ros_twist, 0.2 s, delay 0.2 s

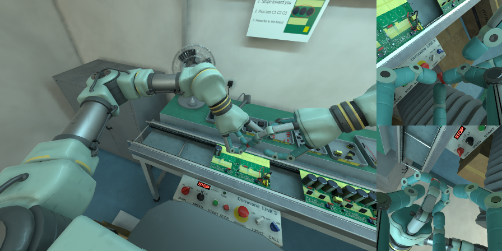R 424 -30 381, 1 65 -76, -100 0 -1, 45, tips 0 -31 146, 26 15 146, -27 15 147. L 434 1 333, 0 -66 -75, 0 -75 66, 11, tips 0 14 132, 12 -6 132, -12 -6 132. Base. Head 22 42. Camera 104 75 676, 68 26 -68, 38 -93 3

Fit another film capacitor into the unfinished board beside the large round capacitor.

right_twist: {linear: {x: -0.004, y: -0.014, z: -0.004}, angular: {x: -0.02, y: -0.01, z: 0.00}}
right_gripper: {position: 0.045}
right_thumb: {thumb_x: 0.000, thumb_y: 0.000, thumb_z: 0.000}
right_index: {index_x: 0.000, index_y: 0.000, index_z: 0.000}
right_middle: {middle_x: 0.000, middle_y: 0.000, middle_z: 0.000}
left_twist: {linear: {x: -0.001, y: -0.015, z: -0.005}, angular: {x: 0.00, y: 0.00, z: 0.00}}
left_gripper: {position: 0.000}
left_thumb: {thumb_x: 0.000, thumb_y: 0.000, thumb_z: 0.000}
left_index: {index_x: 0.000, index_y: 0.000, index_z: 0.000}
left_middle: {middle_x: 0.000, middle_y: 0.000, middle_z: 0.000}
cmd_vel: {linear: {x: 0.002, y: -0.007}, angular: {z: -0.02}}
head: {pan: 0.00, tilt: 0.00}
